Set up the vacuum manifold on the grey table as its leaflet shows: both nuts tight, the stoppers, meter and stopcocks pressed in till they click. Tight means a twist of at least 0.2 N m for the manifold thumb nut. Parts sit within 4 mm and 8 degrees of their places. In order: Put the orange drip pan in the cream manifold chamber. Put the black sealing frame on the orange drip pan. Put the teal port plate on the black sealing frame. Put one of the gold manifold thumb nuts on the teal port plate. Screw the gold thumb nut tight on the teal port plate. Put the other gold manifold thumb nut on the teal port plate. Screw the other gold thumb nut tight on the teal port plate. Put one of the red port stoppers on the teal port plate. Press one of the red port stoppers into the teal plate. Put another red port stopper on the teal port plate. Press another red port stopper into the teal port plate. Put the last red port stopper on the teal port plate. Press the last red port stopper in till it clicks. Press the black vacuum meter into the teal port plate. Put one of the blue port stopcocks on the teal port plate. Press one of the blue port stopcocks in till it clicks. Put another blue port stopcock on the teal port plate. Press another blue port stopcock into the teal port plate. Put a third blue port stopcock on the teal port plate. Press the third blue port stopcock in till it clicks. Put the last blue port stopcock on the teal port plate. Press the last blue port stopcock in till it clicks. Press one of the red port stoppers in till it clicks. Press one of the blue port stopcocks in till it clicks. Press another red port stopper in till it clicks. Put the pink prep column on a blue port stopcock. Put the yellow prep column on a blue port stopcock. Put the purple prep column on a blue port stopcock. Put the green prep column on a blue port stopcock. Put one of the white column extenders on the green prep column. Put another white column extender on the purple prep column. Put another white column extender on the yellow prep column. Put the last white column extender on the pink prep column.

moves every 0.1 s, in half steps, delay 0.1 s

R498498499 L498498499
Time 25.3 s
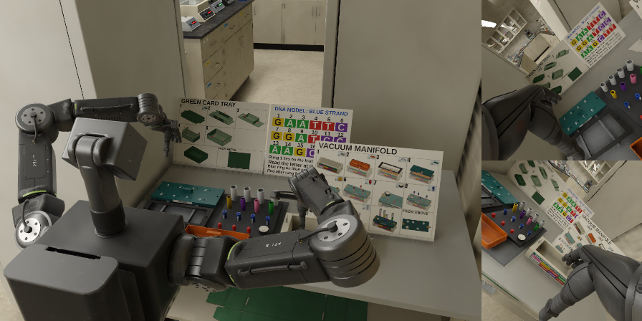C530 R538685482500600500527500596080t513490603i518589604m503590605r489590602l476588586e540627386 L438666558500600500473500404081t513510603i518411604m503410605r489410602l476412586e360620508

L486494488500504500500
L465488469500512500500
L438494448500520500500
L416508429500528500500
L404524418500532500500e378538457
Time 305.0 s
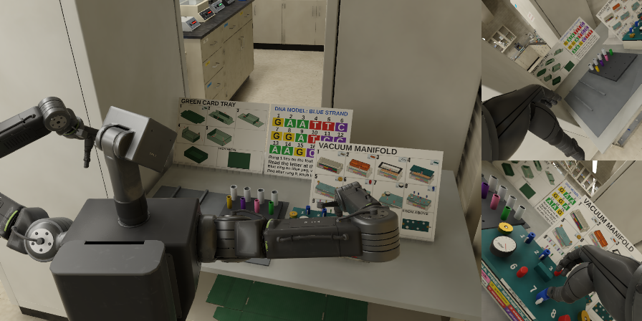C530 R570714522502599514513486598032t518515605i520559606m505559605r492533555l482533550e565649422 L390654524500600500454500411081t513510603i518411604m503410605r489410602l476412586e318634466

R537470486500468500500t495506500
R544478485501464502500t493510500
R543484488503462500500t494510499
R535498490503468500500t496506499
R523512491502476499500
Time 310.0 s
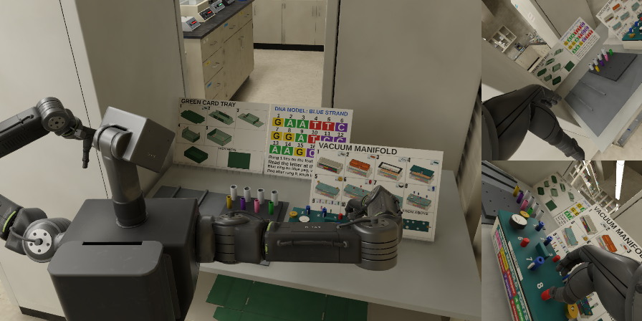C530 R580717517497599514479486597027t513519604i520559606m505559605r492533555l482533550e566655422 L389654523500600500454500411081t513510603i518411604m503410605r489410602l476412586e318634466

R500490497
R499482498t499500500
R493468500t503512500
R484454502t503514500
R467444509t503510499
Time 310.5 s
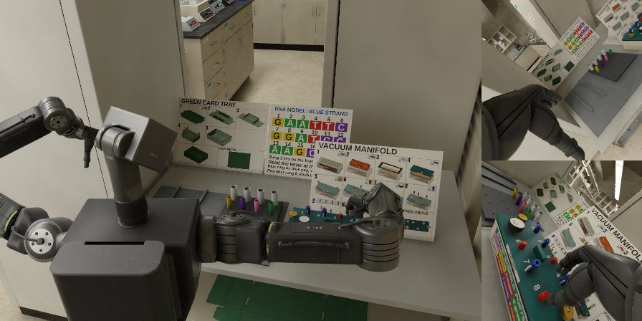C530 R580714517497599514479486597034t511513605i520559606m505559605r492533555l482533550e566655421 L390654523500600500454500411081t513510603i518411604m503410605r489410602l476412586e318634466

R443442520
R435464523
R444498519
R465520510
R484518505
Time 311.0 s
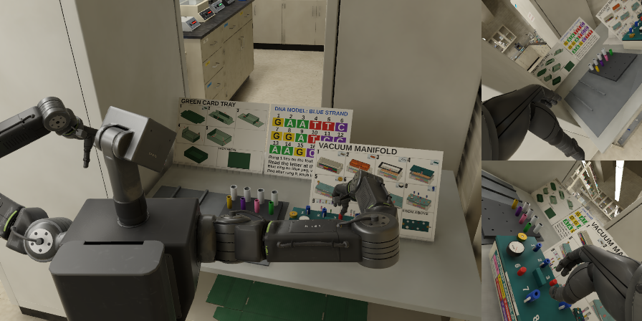C530 R569706521497599514479486597026t513520604i520559606m505559605r492533555l482533550e565652421 L390654523500600500454500411081t513510603i518411604m503410605r489410602l476412586e318634466

hold
hold
hold
R495516496
R494532495
R494536495
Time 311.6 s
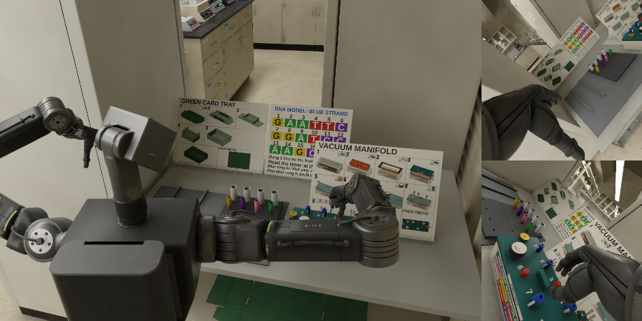C530 R568709522497599514479485597026t513520604i520559606m505559605r492533555l482533550e565652422 L390654523500600500454500411081t513510603i518411604m503410605r489410602l476412586e318634466

R498526497
R498520497
R500518497
R499520496
R500524497
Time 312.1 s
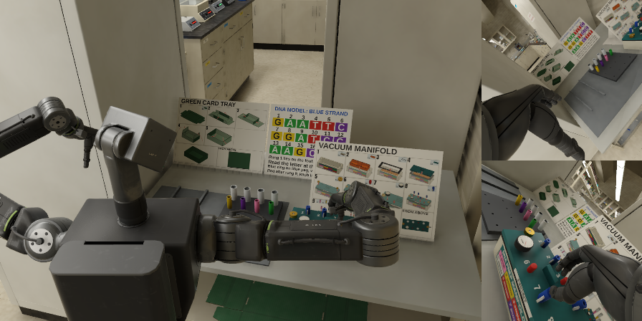C530 R567714521497599514479485597025t512521604i520559606m505559605r492533555l482533550e566653423 L390654523500600500454500411081t513510603i518411604m503410605r489410602l476412586e318634466

R499522498
R498520501t501495502
R501518504t502493503
R504518505t502492503
R501518502t503491503
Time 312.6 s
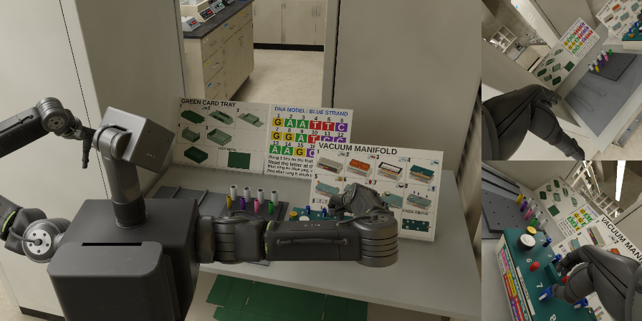C530 R567715521498599514479486597022t511525603i520559606m505559605r492533555l482533550e566653423 L389654523500600500454500411081t513510603i518411604m503410605r489410602l476412586e318634466

R500520500t503490503
R502520499
R503520500t503488502
hold
Rt504486502
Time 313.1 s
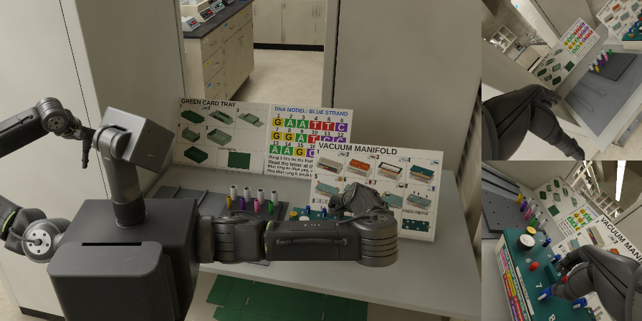C530 R567715521498599514479486597022t512524604i520559606m505559605r492533555l482533550e566653423 L389654523500600500454500411081t513510603i518411604m503410605r489410602l476412586e318634466

R500522503
Rt504486502
hold
R500522500500500503500t504486501
Rt505486501
Rt505485501
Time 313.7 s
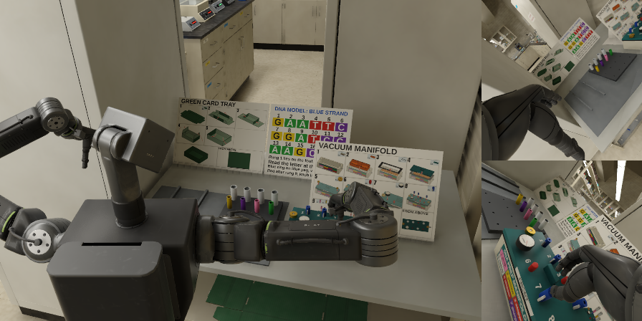C530 R567715521498599514479486597024t511522604i520559606m505559605r492533555l482533550e566653423 L389654523500600500454500411081t513510603i518411604m503410605r489410602l476412586e318634466

hold
R500518500t506485502
R500512500
R500508500
R499504498
R500498497t506486502
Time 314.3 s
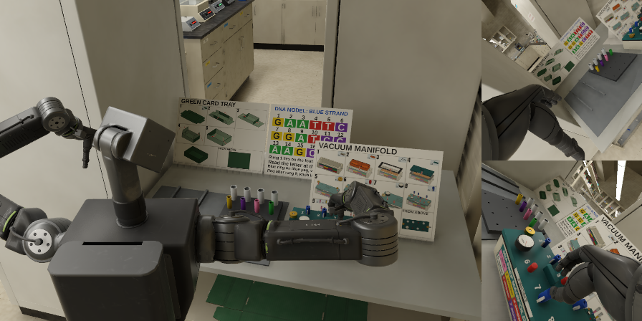C530 R567715521498599514479486597027t512520604i520559606m505559605r492533555l482533550e566653423 L390654523500600500454500411081t513510603i518411604m503410605r489410602l476412586e318634466

R499494496
R498486494t506488501
R498478497
R501464509t500500499
R510456527500502500500t496509499
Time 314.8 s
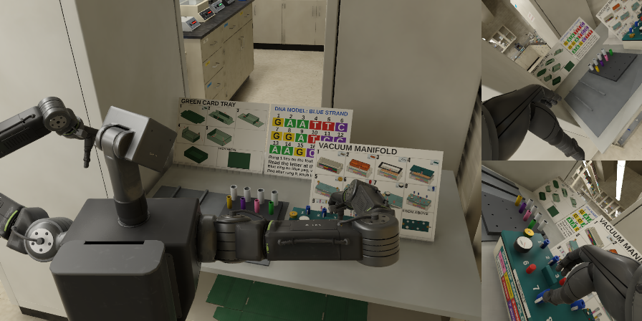C530 R568713521497599514479486597037t517509606i520559606m505559605r492533555l482533550e566652422 L390654524500600500454500411081t513510603i518411604m503410605r489410602l476412586e318634466

R520460557500506500500t495511499
R528476579500508500500t496508499
R526506573500508500500
R519530550502506499500t499502500
R511530525
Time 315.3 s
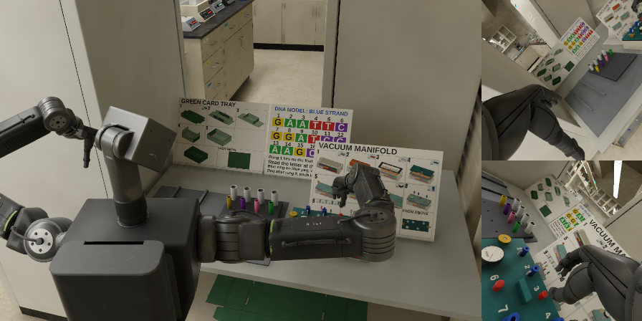C530 R571706532497599513482486597028t513518605i520559606m505559605r492533555l482533550e567657433 L390654524500600500454500411081t513510603i518411604m503410605r489410602l476412586e318634466

Rt500501500
hold
hold
hold
R499518498
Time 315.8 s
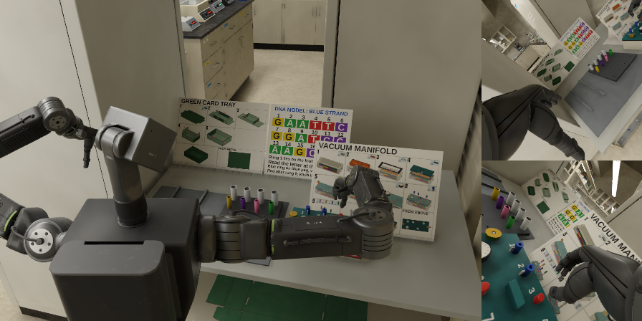C530 R573711537498599514484486598026t512520605i520559606m505559605r492533555l482533550e568660436 L390654523500600500454500411081t513510603i518411604m503410605r489410602l476412586e318634466

R496532498
R496536498
R498526497
R499522496
R500520497
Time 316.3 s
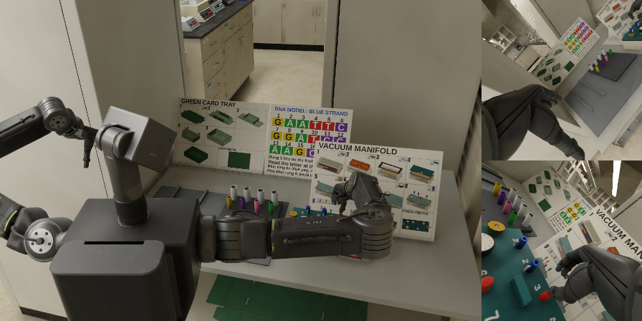C530 R573716537498599514484486598026t512520605i520559606m505559605r492533555l482533550e568660437 L390654523500600500454500411081t513510603i518411604m503410605r489410602l476412586e318634466

R502524496
R502528499
Rt499496501
R500526503
R501524504t498493502
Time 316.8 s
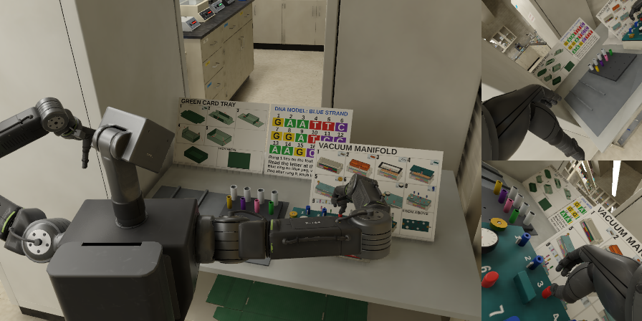C530 R573717536498599514484486598022t514525603i520559606m505559605r492533555l482533550e568661437 L389654523500600500454500411081t513510603i518411604m503410605r489410602l476412586e318634466

R504524505t498492502
R502524503t498491503
R500524500t498490503
R500524500
R503526500t497488502
R502526503t497487502
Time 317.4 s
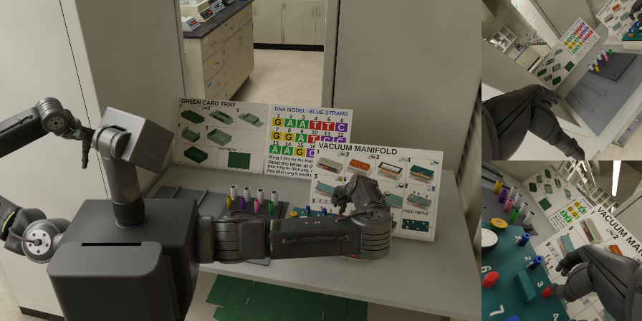C530 R573717536498599514484486598021t514525604i520559606m505559605r492533555l482533550e568661437 L389654523500600500454500411081t513510603i518411604m503410605r489410602l476412586e318634466

Rt497486502
Rt496485502
Rt496485502
R501526502t496484502
Rt496483501
hold
Rt496483501
Rt496482501
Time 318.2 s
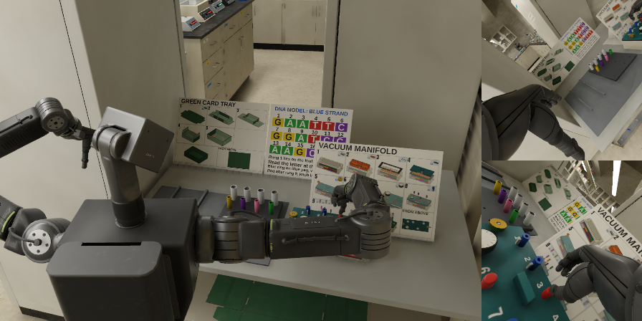C530 R573717536498599514484486598024t513523604i520559606m505559605r492533555l482533550e568661437 L389654523500600500454500411081t513510603i518411604m503410605r489410602l476412586e318634466

R503526498
Rt496482501
R505526496
Rt496481502
hold
Rt496481502
R503528498t496480501
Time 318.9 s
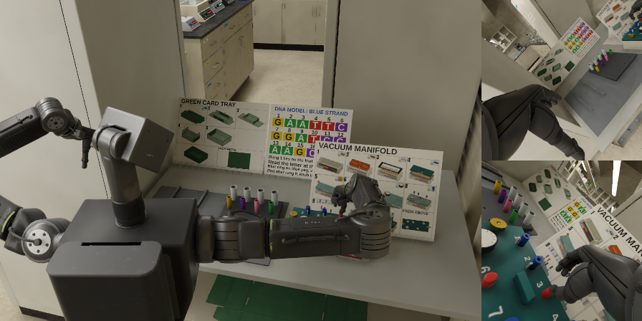C530 R573717536498599514484486598024t513523604i520559606m505559605r492533555l482533550e568661437 L389654523500600500454500411081t513510603i518411604m503410605r489410602l476412586e318634466

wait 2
R502524499t496479501
R500518500
R501514502t496478500
R500508500t497479500
R500502500
R500496497
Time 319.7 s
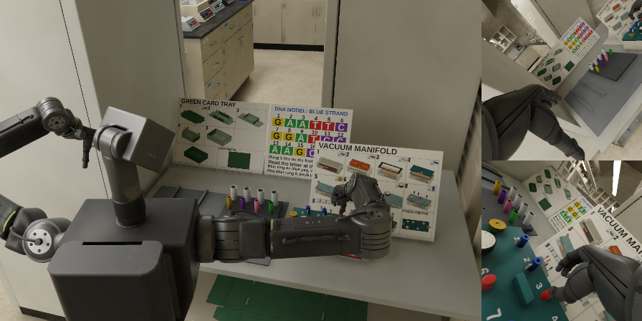C530 R573717537498599514484486598026t512520604i520559606m505559605r492533555l482533550e568661437 L389654523500600500454500411081t513510603i518411604m503410605r489410602l476412586e318634466

R499488496
R499474498t501507500
R497464500t503515500
R496462501t503516500
R497472500
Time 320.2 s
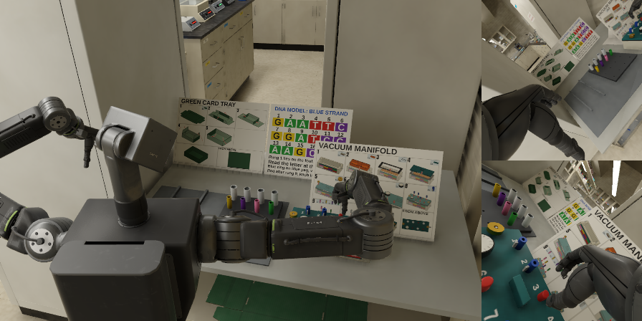C530 R573714537498599514484486598036t511510605i520559606m505559605r492533555l482533550e568660436 L390654523500600500454500411081t513510603i518411604m503410605r489410602l476412586e318634466

hold
hold
hold
R476488508499494498500t500498500i500503500m500503500
R451478518497488500500t500496500i500504500
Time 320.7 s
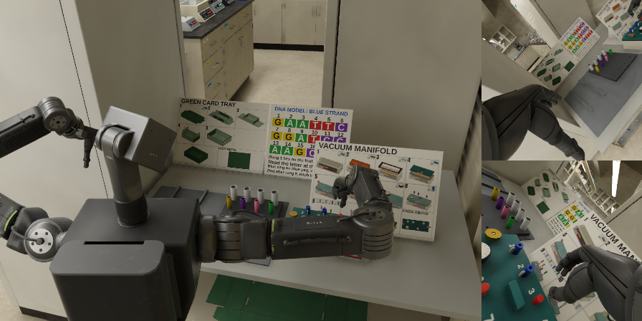C530 R573710537498599514484486598027t513520605i520559606m505559605r492533555l482533550e568659436 L390654523500600500454500411081t513510603i518411604m503410605r489410602l476412586e318634466

R422480532496480498500m500503500
R405488543495476496500t500498500
R394498548495472496500
R389504549495472496500
R387506548495472496500e487532577
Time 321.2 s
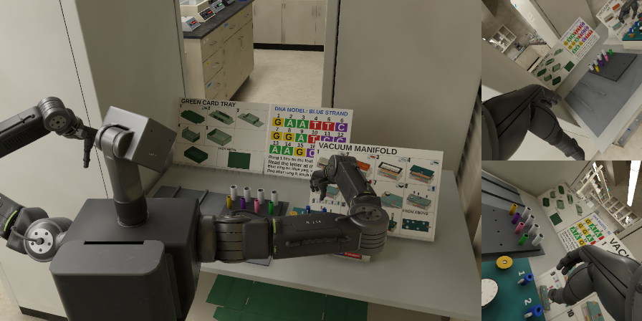C530 R557707544498599511469489595034t512516605i520563606m505563605r492533555l482533550e567664444 L390654523500600500454500411081t513510603i518411604m503410605r489410602l476412586e318634466

R387506548495472496500e482528580
R387508548495470496500
R389512549495470496500
R389514549493470498500
R391518548494472499500
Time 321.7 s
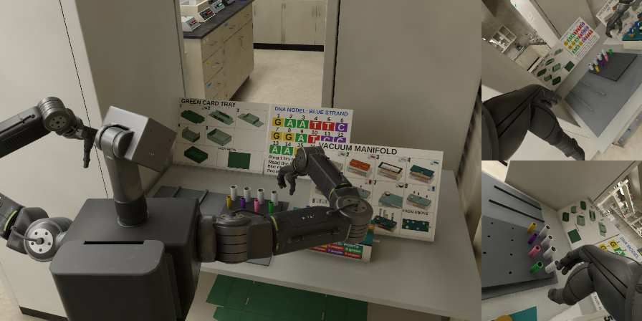C530 R529710557499600505447495584034t512516605i520563606m505563605r492533555l482533550e563671462 L390654523500600500454500411081t513510603i518411604m503410605r489410602l476412586e318634466

R391526548494472499500
R396536544496474498500
R420550534497480500500e455524560
R448556521500488500500
R476544508500494500500
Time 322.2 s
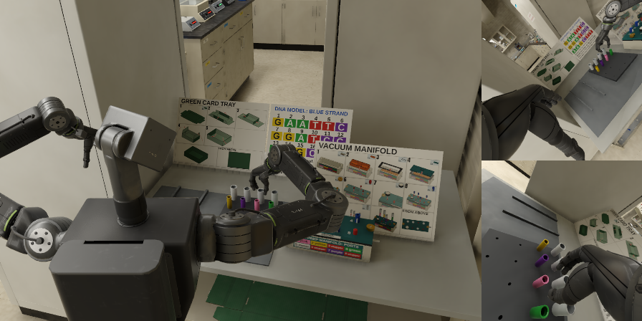C530 R508718567500600500431500573034t512516605i520563606m505563605r492533555l482533550e552677481 L390654524500600500454500411081t513510603i518411604m503410605r489410602l476412586e318634466

R493522500
hold
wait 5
R502498499
hold
hold
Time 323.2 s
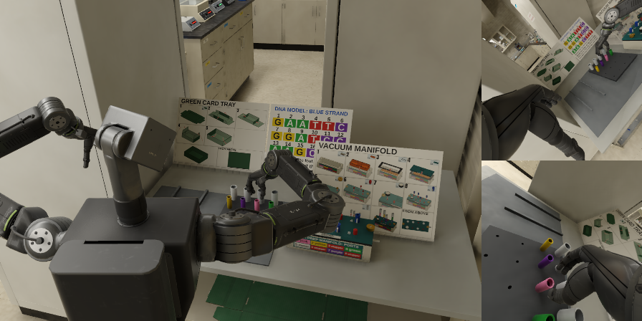C530 R506722568500600500430500571034t512516605i520563606m505563605r492533555l482533550e550679483 L390654523500600500454500411081t513510603i518411604m503410605r489410602l476412586e318634466

hold
R499520496t500506500i500494500m500495500
R496540495
R496550495t500506500i500494500m500495500
R498540497t500505500i500494500m500495500
R499524496t500505500i500494500m500495500
